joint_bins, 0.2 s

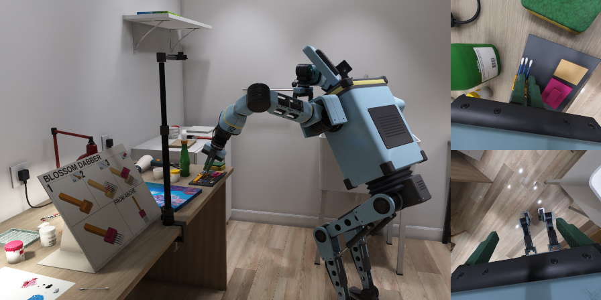R joints 142 4 -71 99 -67 106 -79, 363 43 298, 0 0 -100, 0 -100 0, 110. L joints 5 116 -5 100 82 -39 -22, 495 595 39, 33 26 -91, -71 -56 -42, 6. Torso joints 310. Base. Camera -957 1633 556, 76 -61 -23, -62 -78 -1

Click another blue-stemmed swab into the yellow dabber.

128 128 128 128 128 128 128 255 131 133 126 127 128 110 172 19 128 128 128 128
